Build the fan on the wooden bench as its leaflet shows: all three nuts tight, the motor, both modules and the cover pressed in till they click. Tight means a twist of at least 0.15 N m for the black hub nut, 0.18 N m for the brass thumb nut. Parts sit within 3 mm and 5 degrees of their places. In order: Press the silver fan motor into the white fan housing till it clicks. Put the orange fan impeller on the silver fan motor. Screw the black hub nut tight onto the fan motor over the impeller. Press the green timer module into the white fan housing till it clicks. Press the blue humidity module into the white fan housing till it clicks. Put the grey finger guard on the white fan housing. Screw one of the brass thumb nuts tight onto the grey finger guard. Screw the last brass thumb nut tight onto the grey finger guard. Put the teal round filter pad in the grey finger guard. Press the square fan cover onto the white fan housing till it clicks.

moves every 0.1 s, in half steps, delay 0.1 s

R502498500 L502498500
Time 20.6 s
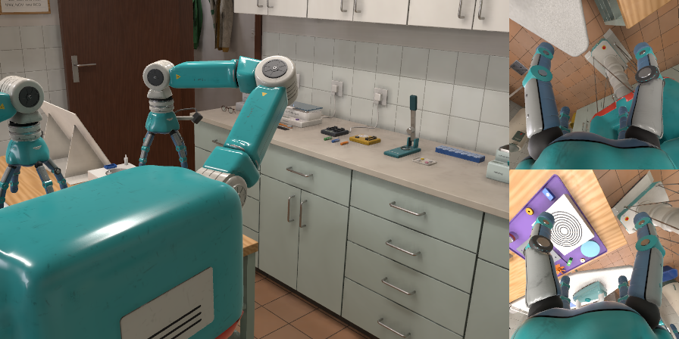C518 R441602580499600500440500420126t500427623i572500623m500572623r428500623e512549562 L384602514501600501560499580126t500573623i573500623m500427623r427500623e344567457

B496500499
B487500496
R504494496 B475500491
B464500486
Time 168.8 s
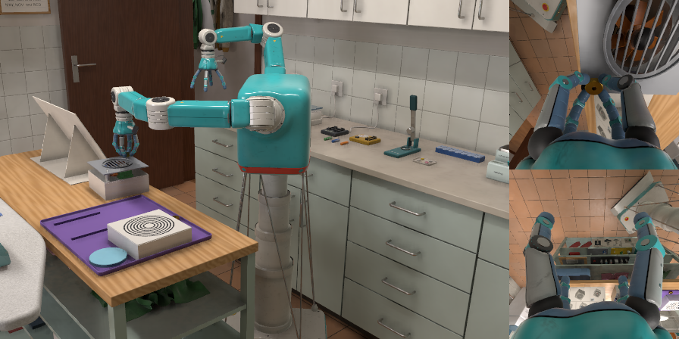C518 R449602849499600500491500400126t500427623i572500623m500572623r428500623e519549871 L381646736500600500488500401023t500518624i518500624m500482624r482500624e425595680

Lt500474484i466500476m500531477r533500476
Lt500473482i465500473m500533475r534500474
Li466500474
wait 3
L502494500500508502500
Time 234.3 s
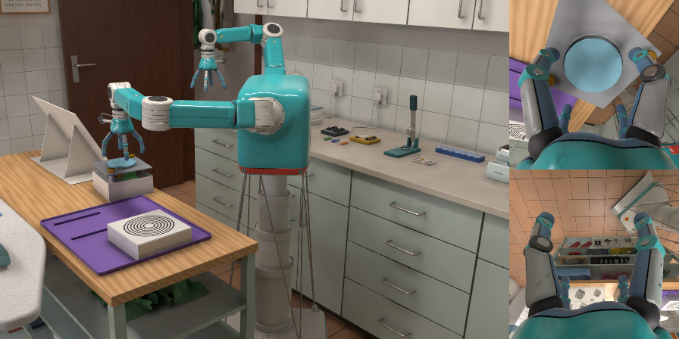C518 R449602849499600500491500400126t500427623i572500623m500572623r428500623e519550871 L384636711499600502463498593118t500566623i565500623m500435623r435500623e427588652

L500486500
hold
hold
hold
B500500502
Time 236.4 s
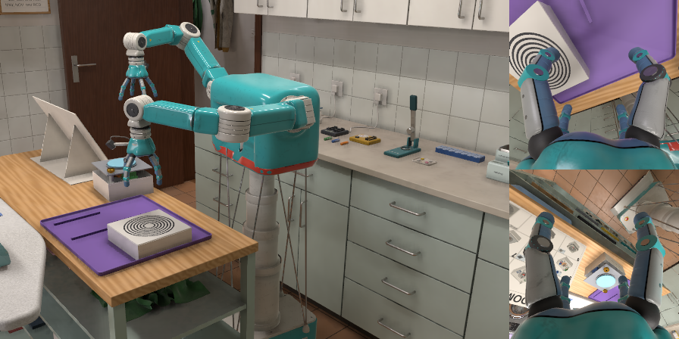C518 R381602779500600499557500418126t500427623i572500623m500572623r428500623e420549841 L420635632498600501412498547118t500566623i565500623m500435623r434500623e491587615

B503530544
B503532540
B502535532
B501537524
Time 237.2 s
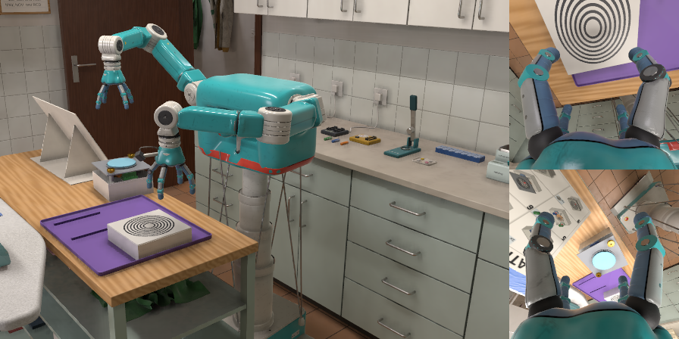C518 R370602750500600500574500432126t500427623i572500623m500572623r428500623e395549819 L441635615498600500404498527118t500566623i565500623m500435623r434500623e513587614

hold
hold
hold
R502498502
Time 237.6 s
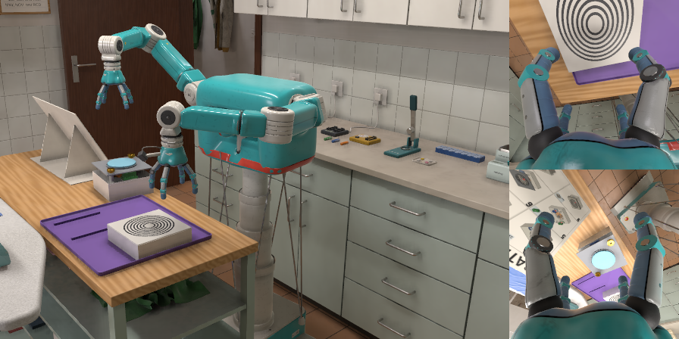C518 R370602749500600499575500433126t500427623i572500623m500572623r428500623e394549818 L442635615498600500403498526118t500566623i565500623m500435623r434500623e515587614

hold
hold
hold
hold
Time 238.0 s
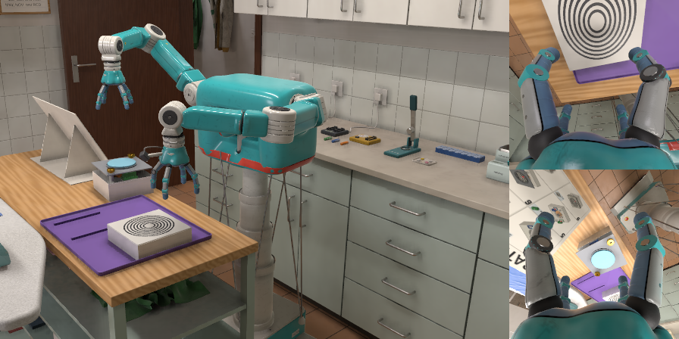C518 R370602749500600499575500434126t500427623i572500623m500572623r428500623e394549818 L443635615498600500403498525118t500566623i565500623m500435623r434500623e516587615

L500498502
R502498504t500502500i498500500m500498500r502500500 L502496502t500498500i497500500m500503500r502500500 B500500500
R503514512t500511500i489500500m500489500r511500500 L502500498500498500500t500489500i489500500m500511500r511500500
R508530525t500512500i488500500m500488500r512500500 L507502489500494502500t500488500i488500500m500512500r512500500
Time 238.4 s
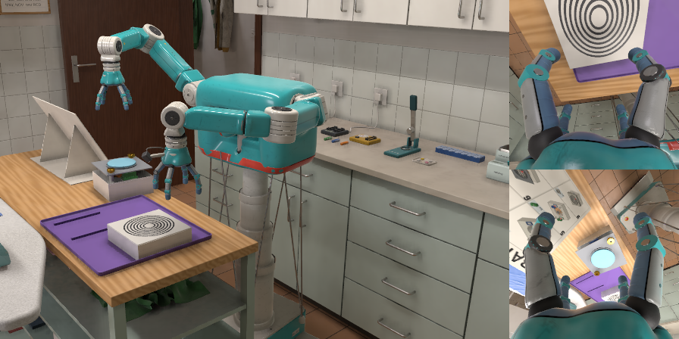C518 R371604748500600499577500436124t500431624i568500624m500568624r432500624e392551818 L447635614498600500403498522110t500562623i561500623m500438623r438500623e520588616

R505544536500502498500t500510499i489500499m500489499r511500499 L488506495502496502500t500491500i488500500m500512500r511500500
R505546538t500507499i490500499m500490499r510500499 L486502497502494500500t500495500i495500500m500505500r505500500
R510542529500498500500t500506500i489500500m500489500r511500500e437668515 L500496500502490502500t500496500i495500500m500505500r505500500
R510552531t500505500i495500500m500495500r505500500e475624512 L510498495502486504500t500499500i498500500m500501500r501500500
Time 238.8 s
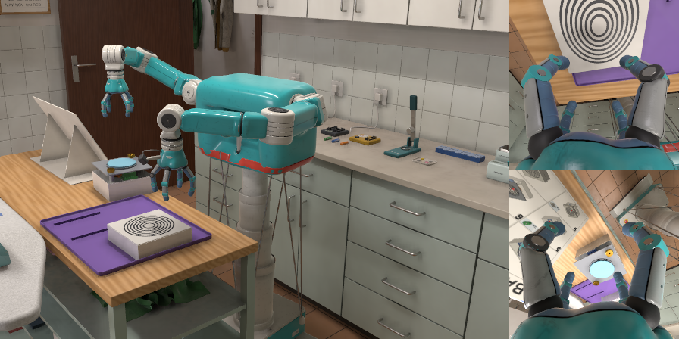C518 R371614757500600498575499434097t500444623i554500623m500554623r446500623e382581826 L442636614497600502402497519090t500552623i551500623m500449623r448500623e516588615

R513570541t500506500i495500500m500495500r505500500e502610524 L511504487504480504500t500501501i491500500m500509500r508500500
R513584541t500503500i499500500m500499500r501500500e517596533 L507504487506474504500t500501500i499500500m500502500r502500500
R516584529500498500500t500503500i486500499m500486499r514500499e527556534 L503504492506472504500t500498500i497500500m500503500r503500500
R522558498t500500501i498500500m500498500r502500500e511516513 L505502492506476504500t500492500i493500500m500507500r508500500
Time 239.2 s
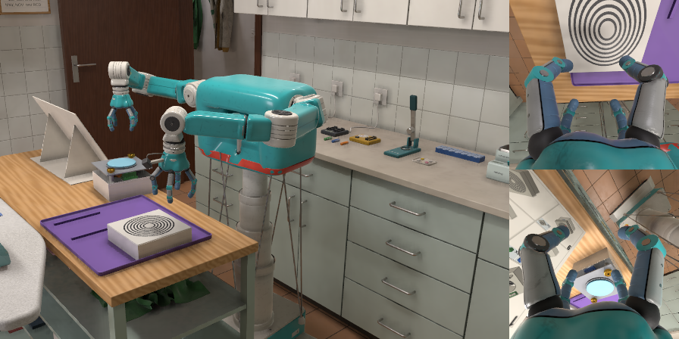C518 R374632764500600499575499434086t500449623i548500623m500548623r452500623e384601833 L443638611494600505400494501085t500552623i547500623m500453623r452500623e518590614

R521522464t500505500i493500500m500493500r507500500 L503498492506482504500t500497500i502500500m500498500r499500500
R518504446t500502500i505500500m500505500r495500500 L502506494506484502500
R516494443i504500500m500504500r496500500 L497502492504484502500
R518492446e470462452 L502500494504486502500
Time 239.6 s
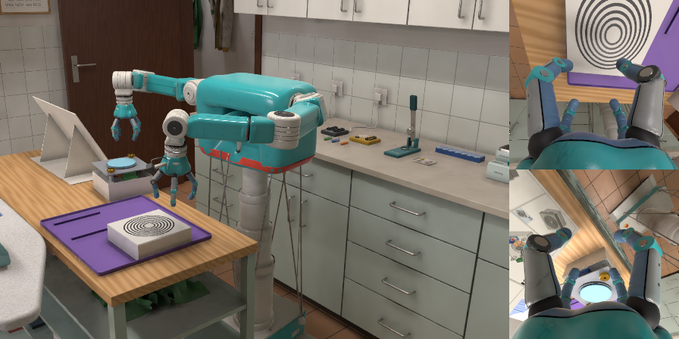C518 R378635756500600500575500434081t500451623i545500623m500545623r455500623e381595829 L443639610491599508401492489082t500548623i547500623m500453623r453500623e519591613

R516494451e468500448 L502498496504488502500
R516494451e463534441 L502500496504488502500
R516494447e465540430 L500500496504486502500
R521494428498494498500e463536415 L502502494506482502500
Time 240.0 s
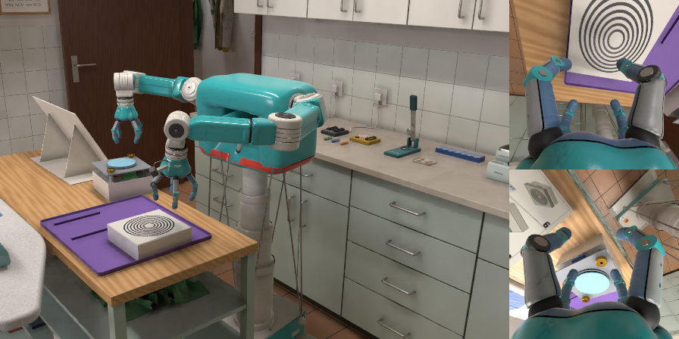C518 R381634743500600499575499434084t500451623i548500623m500548623r452500623e372596813 L443639608489599511403491477083t500548623i548500623m500452623r452500623e520592613

R529492410494488494500e464544398 L503504492508476501500
R530492399490486495500 L501504490508474501500
R530494397489484493500e482526393 L501506490508474501500
R530490397489484493500e487492409 L499500488508474501500
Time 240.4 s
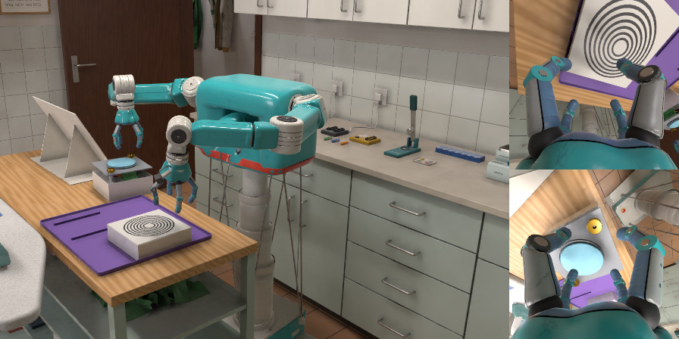C518 R388633721505600494581492442084t500451623i548500623m500548623r452500623e365604790 L443641606485598515409493459083t500548623i548500623m500452623r452500623e521594613

R533492401487484493500e494474416 L503502490510474501500
R531492401487482493500e500486416 L503504492510476501500
R530492399487482493500e505504413 L501504490510474499500
R530492397485484493500 L501504490510474499500
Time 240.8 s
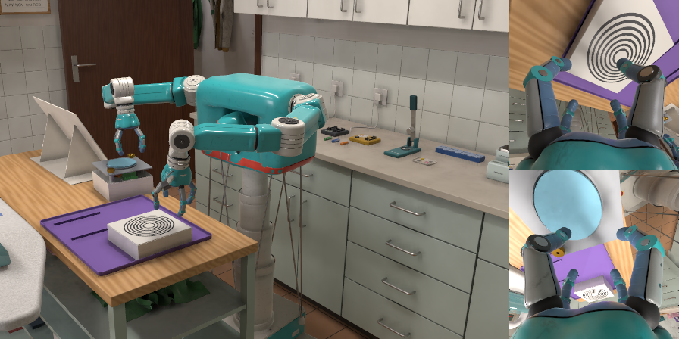C518 R395632698513598487587483455084t500451623i548500623m500548623r452500623e365601770 L443643603482596519419496441083t500548623i548500623m500452623r452500623e522595612

R530492399486484495500 L501504490512476499500
R531494401488484495500 L501502490512474499500
R530500399486484495500 L501504492510474499500
R529512402486484495500 L501506490510476499500
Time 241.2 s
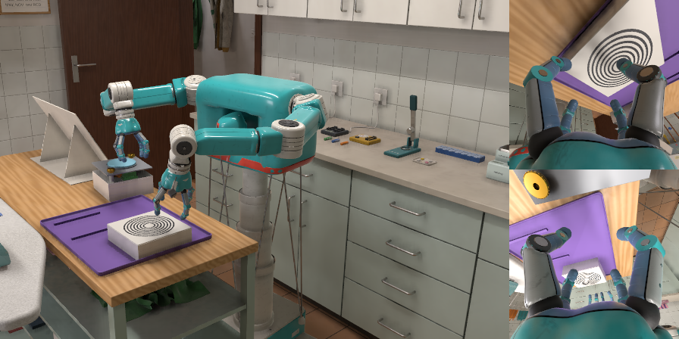C518 R401632675519596479591475468084t500451623i548500623m500548623r452500623e370603751 L443644601478595523433503426083t500548623i548500623m500452623r452500623e523597612

R529522404486484495500 L501504490512476499500
R529532406486486497500 L501504492512474499500
R529536408484486497500 L501504492512474497500
R529536408484484497500 L503504490512476497500
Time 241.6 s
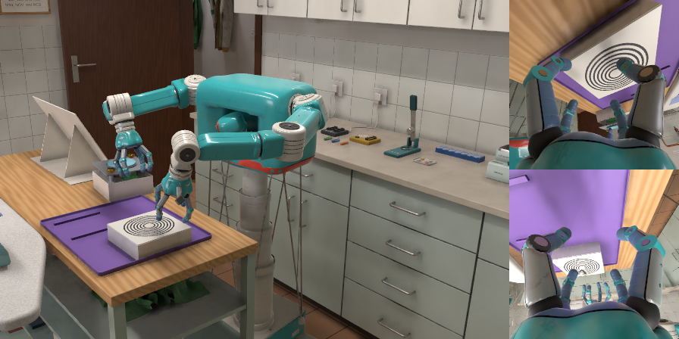C518 R407638653525593472593469482084t500451623i548500623m500548623r452500623e378607736 L443646599475593528448511415083t500548623i548500623m500452623r452500623e523599612

R527538406484484497500 L501506490512476497500
R525538408484486497500 L501506490514476497500
R525534412484486497500 L501504492514476497500
R519524434488490499500 L501504492512476497500
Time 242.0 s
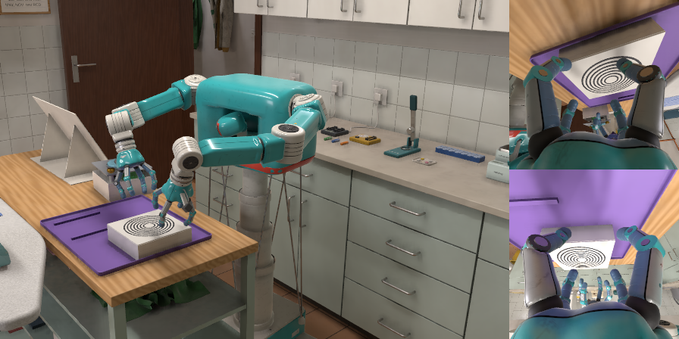C518 R413646634531589466594466495084t500451623i548500623m500548623r452500623e388610725 L443647596472591532463520409083t500548623i548500623m500452623r452500623e522600612

R513514459492494499500 L501504490514476497500
R506506477 L501506492514478497500
R503502490496500500500 L502506494512478495500
R502500496 L502504496510482497500
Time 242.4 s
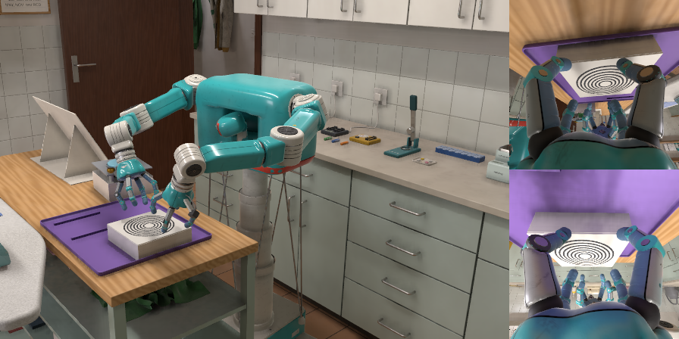C518 R415650625533587463593464501084t500451623i548500623m500548623r452500623e397610717 L443649594468588536482531407083t500548623i548500623m500452623r452500623e522602613

L502502498506490498500
L502500502504496498500
L500498502502498500500
hold
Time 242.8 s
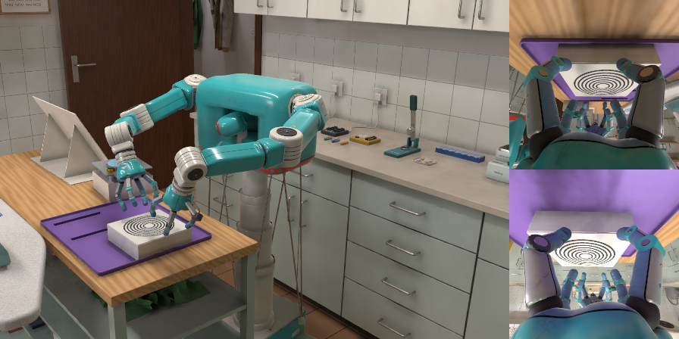C518 R415650625533587462594465501084t500451623i548500623m500548623r452500623e397610717 L443650594467587537487535407083t500548623i548500623m500452623r452500623e521603613

hold
hold
hold
R502494502 L502496502
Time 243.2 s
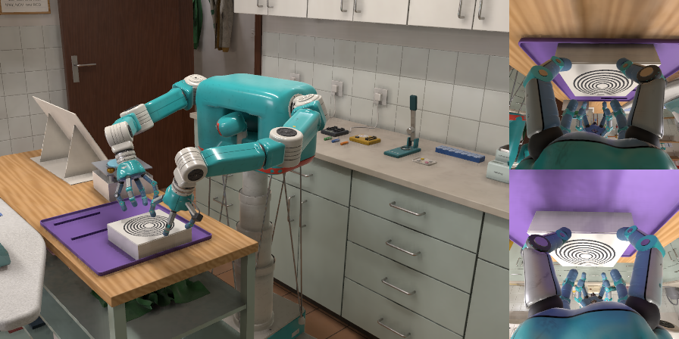C518 R415650625533587462594465501084t500451623i548500623m500548623r452500623e397610717 L443650594467587537487535407083t500548623i548500623m500452623r452500623e521603613

R504494504 L504496502
hold
hold
hold
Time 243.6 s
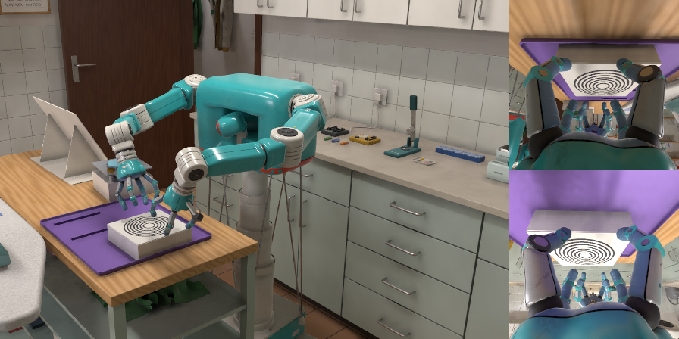C518 R415650625533587462594465501084t500451623i548500623m500548623r452500623e397610718 L443650594467587537487535407083t500548623i548500623m500452623r452500623e522603613

hold
hold
hold
hold
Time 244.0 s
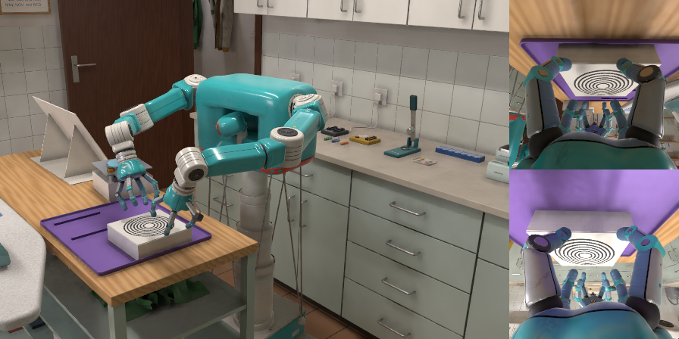C518 R415650625533587462594465501084t500451623i548500623m500548623r452500623e397610718 L443650594467587537487535407083t500548623i548500623m500452623r452500623e522603613

hold
R504510496 L493512509
R505526492500502500500 L483528515
R506536494 L487536513
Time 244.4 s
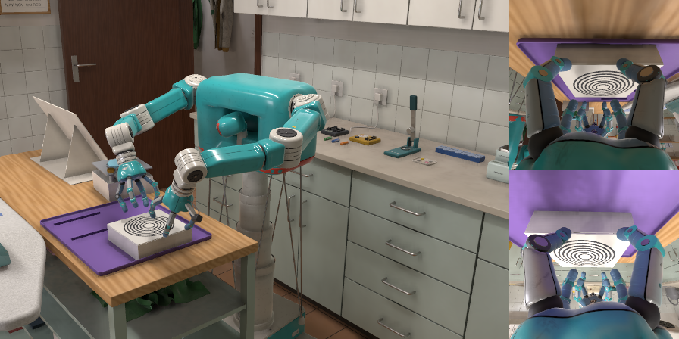C518 R416653624533587462594465500084t500451623i548500623m500548623r452500623e398611717 L441653595467587537487535407083t500548623i548500623m500452623r452500623e520604614

R506536496 L493536509
R506530496 L497532508
R508522495 L497522508
R508512495 L495512508
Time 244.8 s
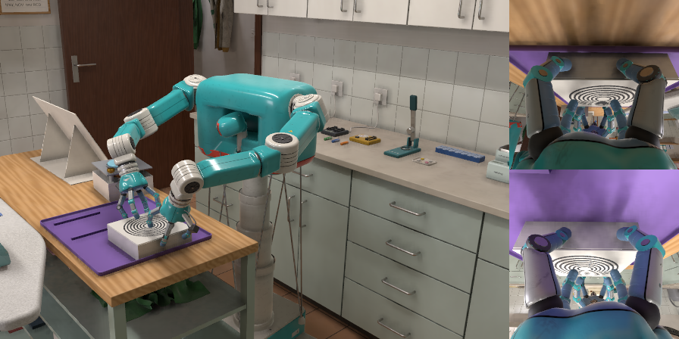C518 R417660623533587462593464500084t500451623i548500623m500548623r452500623e401614715 L440661597467587537487535407083t500548623i548500623m500452623r452500623e519608615

R508504493 L495506510
R508498493 L495500510
R508496493 L495498508
Rt500501500 L495498508
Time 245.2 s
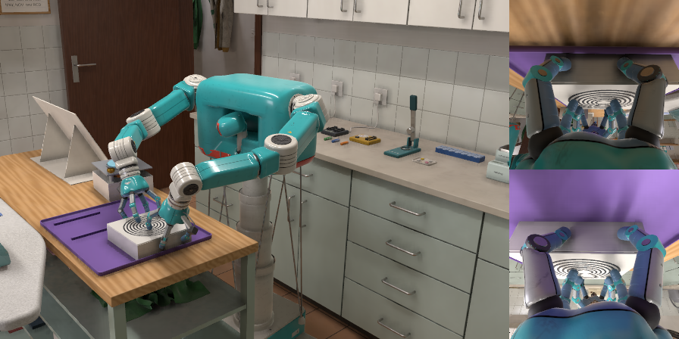C518 R418661622533587463594465500085t500450623i550500623m500548623r452500623e403614714 L439662597467587537488535407085t500550623i549500623m500452623r452500623e518608615

hold
Rt500502500i498500501 Lt500498500
Li498500501
Ri497500501
